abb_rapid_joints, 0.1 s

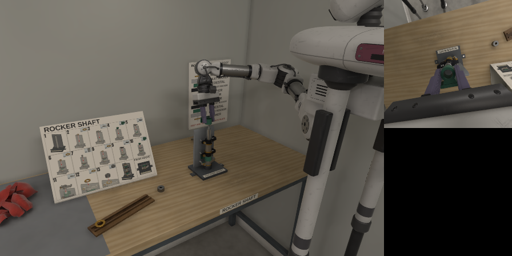R joints 30 103 -83 99 -63 100 -113, 658 179 252, -24 -2 -97, -10 99 1, 32. Torso joints 686. Base. Camera -278 735 654, 83 -42 -38, -45 -89 1
MoveAbsJ [29.8,102.8,-82.9,99.3,-63.3,100.1,-113.5], vmax, fine, tool0;
g_MoveTo 31.6;
Set_torso [686.1];
Set_base [0.0,0.0,0.0];

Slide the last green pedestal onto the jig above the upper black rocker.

MoveAbsJ [30.4,101.8,-83.7,101.4,-64.0,98.9,-112.6], vmax, fine, tool0;
g_MoveTo 24.2;
Set_base [-0.1,0.0,0.0];
